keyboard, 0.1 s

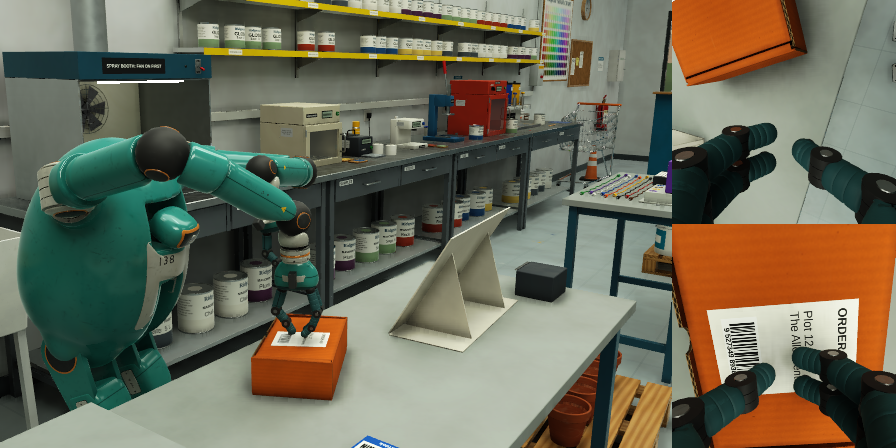R -72 532 1324, 4 100 1, 99 -4 -14, 12, tips 0 -15 145, 12 14 146, -12 14 147. L -113 465 1553, 26 95 -14, -85 30 43, 10, tips 0 14 146, 12 -13 146, -12 -13 146. Base. Camera 1438, 0 23 97, 100 -1 0

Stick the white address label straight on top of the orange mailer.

L> x1
